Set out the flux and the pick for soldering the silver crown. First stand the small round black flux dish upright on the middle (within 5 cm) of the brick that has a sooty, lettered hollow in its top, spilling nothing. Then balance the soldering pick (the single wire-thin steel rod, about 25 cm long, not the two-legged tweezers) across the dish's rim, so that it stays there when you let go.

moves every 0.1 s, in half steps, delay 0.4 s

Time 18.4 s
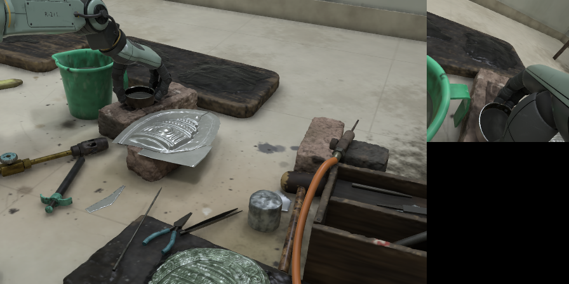C529 R460634543496599515583495555065t520515649i527598650m505600650r484594645e399550444

hold
Rt500508500i499495500m500497500
Rt500501500i500499500m500499500
Rt500499500i500501500m500501500r500501500
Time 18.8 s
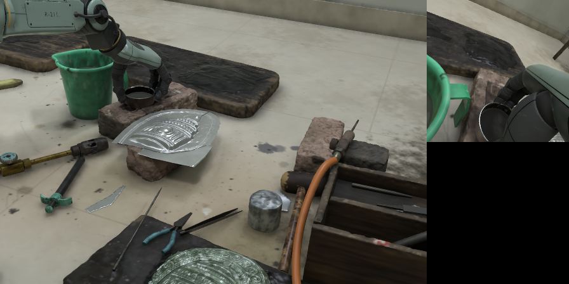C529 R460634543496599515583495555065t520515649i527598650m505600650r484594645e399550444

hold
Ri500501500m500501500r500502500
Rt500499500i500501500m500501500r500502500
Rt500496500i500505500m500504500r500505500
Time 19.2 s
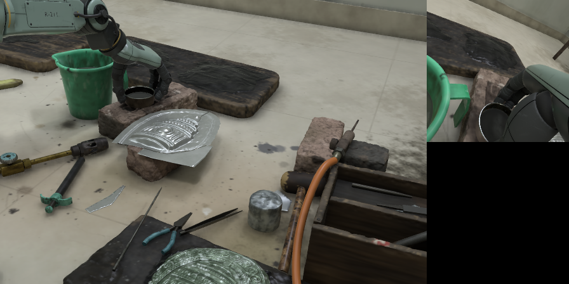C529 R460634543496599515583495555067t520514649i527599650m505600650r484594645e399550444

Rt500490500i500508500m500508500r500511500
Rt500489500i500510500m500510500r500514500
Rt500493500i500506500m500506500
Rm500501500
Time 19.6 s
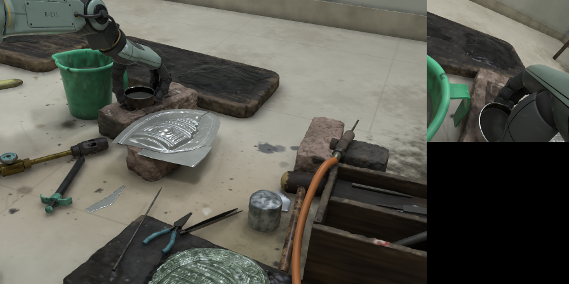C529 R460634543496599515583495555070t520512649i527600650m505602650r484596645e399551444

hold
R500494500
R500482500
R500468500
